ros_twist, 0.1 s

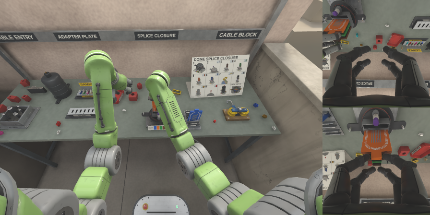R 625 14 1034, 51 0 -86, -1 100 0, 27, tips 18 -21 145, 18 22 145, -18 10 146, -18 -9 146. L 584 189 1132, 50 0 -87, 0 100 0, 29, tips 18 23 147, 18 -22 146, -18 -22 146, -18 22 146. Base. Head 0 52. Camera 109 1 1598, 61 0 -79, 0 -100 0

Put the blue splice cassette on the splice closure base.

right_twist: {linear: {x: 0.001, y: 0.000, z: 0.020}, angular: {x: 0.00, y: 0.00, z: 0.00}}
right_gripper: {position: 0.045}
right_thumb: {thumb_x: 0.000, thumb_y: 0.000, thumb_z: 0.000}
right_index: {index_x: 0.000, index_y: -0.012, index_z: -0.001}
right_middle: {middle_x: 0.000, middle_y: 0.000, middle_z: 0.000}
right_ring: {ring_x: 0.000, ring_y: 0.000, ring_z: 0.000}
left_twist: {linear: {x: 0.000, y: 0.000, z: 0.000}, angular: {x: 0.00, y: 0.00, z: 0.00}}
left_gripper: {position: 0.029}
left_thumb: {thumb_x: 0.000, thumb_y: 0.000, thumb_z: 0.000}
left_index: {index_x: 0.000, index_y: 0.000, index_z: 0.000}
left_middle: {middle_x: 0.000, middle_y: 0.000, middle_z: 0.000}
left_ring: {ring_x: 0.000, ring_y: 0.000, ring_z: 0.000}
cmd_vel: {linear: {x: 0.000, y: 0.000}, angular: {z: 0.00}}
head: {pan: 0.00, tilt: 0.00}
